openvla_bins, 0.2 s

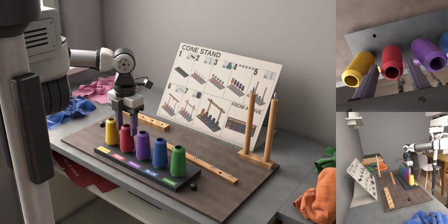R -130 53 1220, -1 90 43, 77 28 -57, 51. Base. Camera 687, 1 -90 -43

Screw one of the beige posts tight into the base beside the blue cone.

133 108 118 128 111 120 118 128 128 128
